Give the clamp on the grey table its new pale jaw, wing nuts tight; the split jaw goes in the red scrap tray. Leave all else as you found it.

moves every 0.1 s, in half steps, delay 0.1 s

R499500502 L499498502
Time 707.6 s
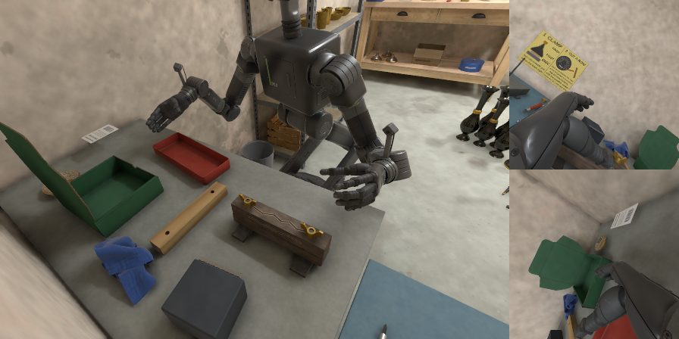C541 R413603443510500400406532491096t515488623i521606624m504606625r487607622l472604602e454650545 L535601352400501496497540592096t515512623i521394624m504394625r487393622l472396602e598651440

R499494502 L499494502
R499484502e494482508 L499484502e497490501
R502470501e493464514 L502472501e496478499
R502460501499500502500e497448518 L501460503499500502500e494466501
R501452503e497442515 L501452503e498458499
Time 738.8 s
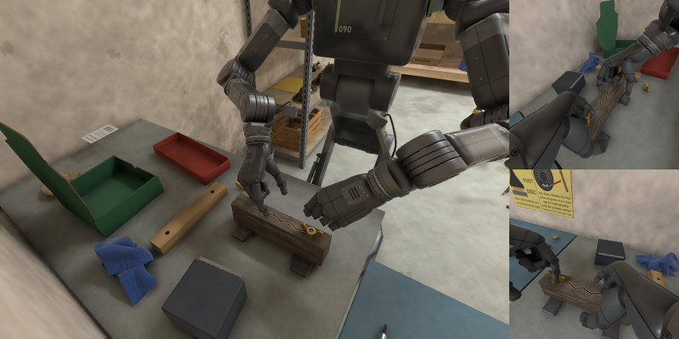C541 R503612346540587472443500418043t515507624i515586626m506543574r490541566l479539559e478579457 L529608338487590541595500530034t515487625i515420626m506456574r490460565l479461559e625579362

R505504471499498498500
R505502486
hold
R500498503
hold
hold
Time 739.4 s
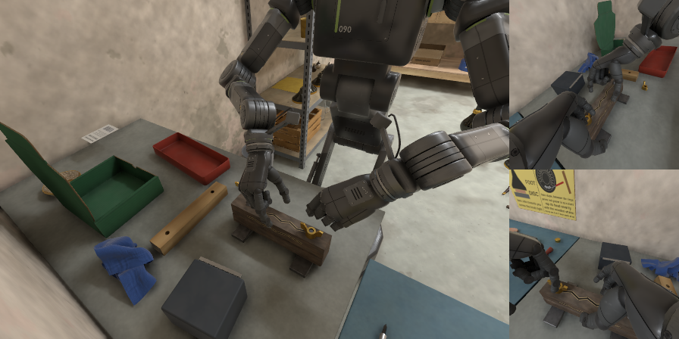C541 R504613342541587472444500417043t515507624i515586626m506543574r490541566l479539559e480579453 L530608338487590541595500530034t515487625i515420626m506456574r490460566l479461559e626579362

hold
hold
R498498504 L500498503
R499498506 L498498504
hold
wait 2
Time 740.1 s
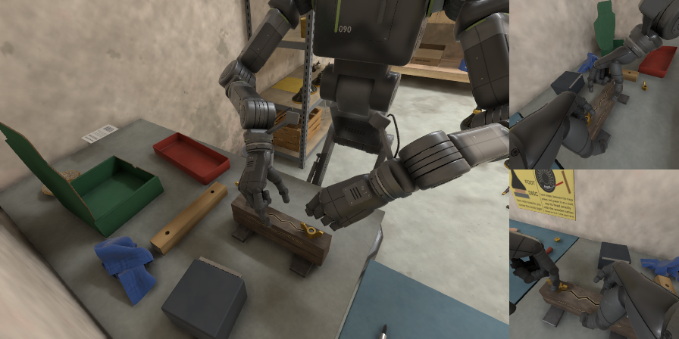C541 R504613342541587472444500417043t515507624i515586626m506543574r490541566l479539559e480579454 L530608338487590541595500530034t515487625i515420626m506456574r490460566l479461559e625579362

R498514501t500504500i500497500 L500506503
R497530502t500505501i500496500 L501516504
R500538503t500505500i500496500 L501520504
R500530503t500504500i500496500 L501518504
R500522503i500495500 L500516503
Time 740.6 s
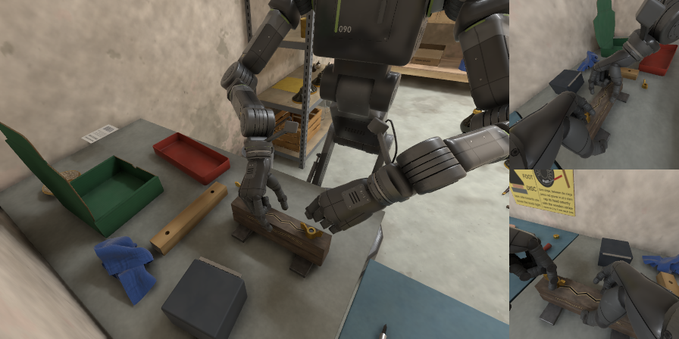C541 R503620342541587472444500417035t515513624i515582626m506543574r490541566l479539559e481581454 L530612338487590541595500530034t515487625i515420626m506456574r490460566l479461559e625580363

R500518503t500503500i500495500 L500514503
R501510502t500503500i500495500 L500510503
Rt500504500i500495500 L501508502
Rt500504500i500495500 L501504502
Rt500504500i500494500
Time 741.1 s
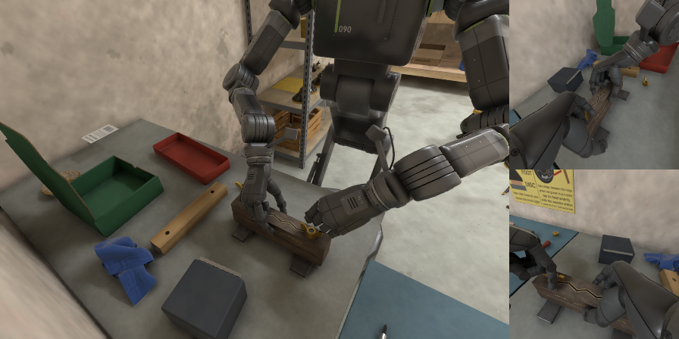C541 R503622343541587472444500417028t515517624i515575626m506543574r490541566l479539559e482582455 L530615338487590541595500530034t515487625i515420626m506456574r490460566l479461559e625581364

Rt500504500i500494500 L500498503
Rt500499500i500499500
Rt501508499i501491498m500500499r500500499l500500499
Rt501516497i502484496m500500497r500500497l500500498
Rt502522495i503478494l501500497
R501500502m500500497r500500497 L497498502
R501504502t502522495i503478494m500500497r500500497l501501497 L487498502
R501506502m500500497 L476498495
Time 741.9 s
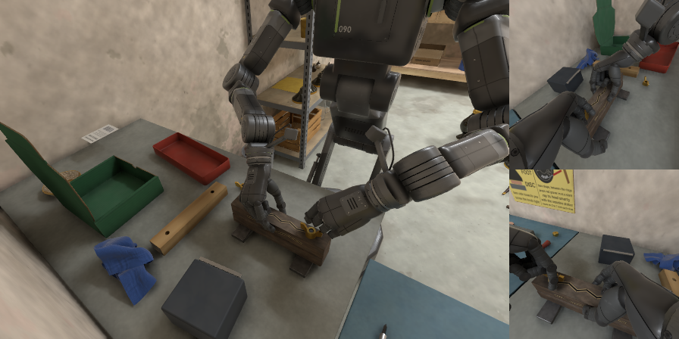C541 R503622342541587472444500417023t515520624i516571625m506543571r490541563l479539557e482582455 L529615338487590541595500530034t515487625i515420626m506456574r490460566l479461559e625581364

Ri502479494m500500497r500500497l500500498 L471498482
Rm500500497l500500498 L476498468
R500508503 L488498458497498500500i500497500
Rm500500497r500501497l500501498 L507498457
R501508504 L525498461i499497499
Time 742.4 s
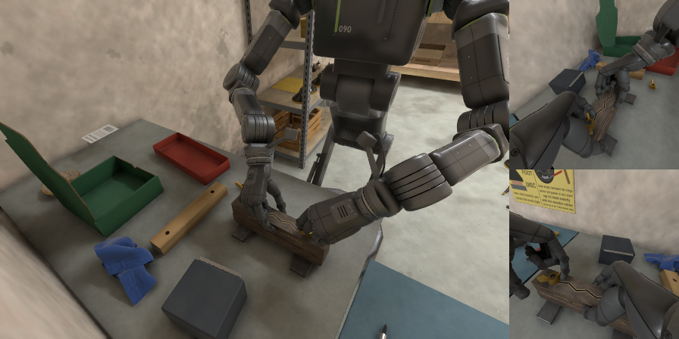C541 R503622342541587472444500417023t516519624i516570625m506544567r490541560l479540554e482582454 L524615332487591540595500530033t515487625i516421626m506456574r490460566l479461559e617578362

Rm500500497l500501498 L539496472500500500500
Rm500501498r500501497 L547496489
L547498509
L541498527i499503500
Rt500523495m500501499l500501499 L528498539i500505500
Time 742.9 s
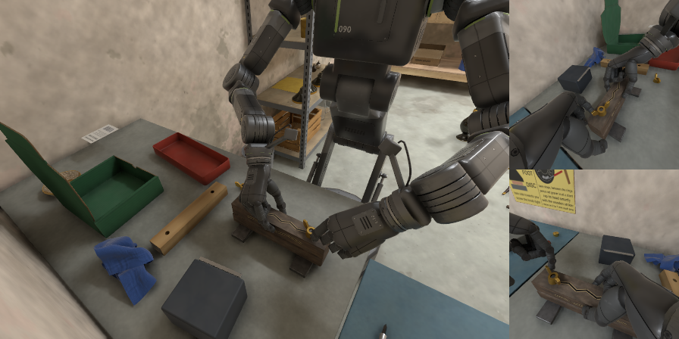C541 R503623342541587472444500417023t516519624i515570625m506544563r490543557l478541551e482582454 L534615328487591540595500530036t515487625i514415625m506456574r490460566l479461559e626579362

L511498547
L491498547i501506501
L473498543
L460498530i501503501
L452496514
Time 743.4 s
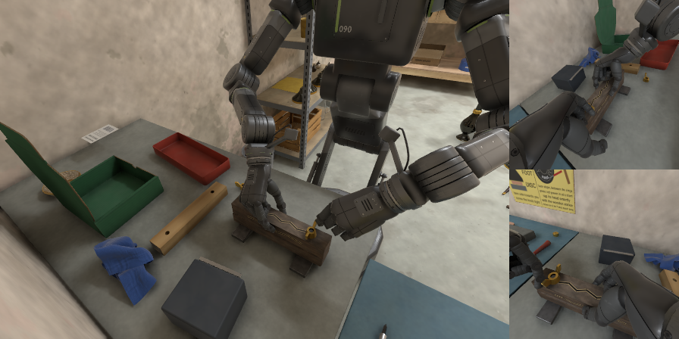C541 R503623342541587472444500417024t516519624i515570625m506545562r490543556l478542551e482582454 L534615337487591540595500531033t515487625i514421625m506456574r490460566l479461559e629581364

L454498495i501499500
L460498477i501497500
L475498464i501496500
L490498454i500494500
L509498456
